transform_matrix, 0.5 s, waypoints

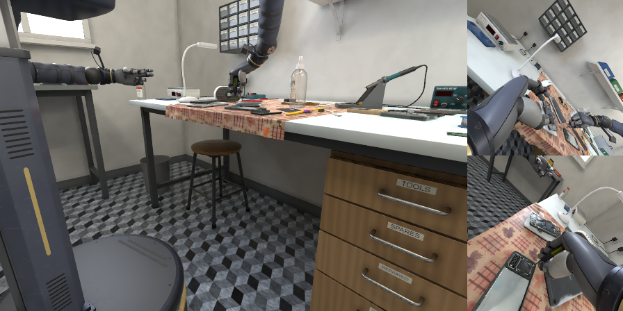R 583 -162 817, 4 14 -99, 15 98 15, 2, tips 15 37 124, 24 55 126, 6 54 124, -10 43 56, -22 42 51. L 470 230 905, 29 -96 0, -96 -29 0, 35, tips 15 -22 124, 24 -72 125, 6 -72 125, -10 -40 66, -22 -39 59. Base. Camera -283 -670 856, 82 49 -29, 52 -86 0
right matrix: -0.989 0.146 0.036 0.583 0.149 0.978 0.144 -0.162 -0.014 0.147 -0.989 0.817; gripper: 0.002; thumb: 0.015 0.037 0.124; index: 0.024 0.055 0.126; middle: 0.006 0.054 0.124; ring: -0.010 0.043 0.056; little: -0.022 0.042 0.051
left matrix: -0.004 -0.956 0.292 0.470 0.000 -0.292 -0.956 0.230 1.000 -0.004 0.001 0.905; gripper: 0.035; thumb: 0.015 -0.022 0.124; index: 0.024 -0.072 0.125; middle: 0.006 -0.072 0.125; ring: -0.010 -0.040 0.066; little: -0.022 -0.039 0.059
base: 0.000 0.000 0.000

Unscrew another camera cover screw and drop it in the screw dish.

right matrix: -0.989 0.146 0.030 0.582 0.148 0.979 0.137 -0.163 -0.009 0.140 -0.990 0.808; gripper: 0.001; thumb: 0.016 0.048 0.120; index: 0.022 0.047 0.123; middle: 0.006 0.048 0.121; ring: -0.010 0.042 0.056; little: -0.021 0.041 0.051
left matrix: -0.002 -0.956 0.292 0.471 -0.001 -0.292 -0.956 0.229 1.000 -0.002 0.000 0.904; thumb: 0.016 -0.023 0.124; index: 0.024 -0.071 0.125; little: -0.021 -0.039 0.059
base: 0.000 0.000 0.001
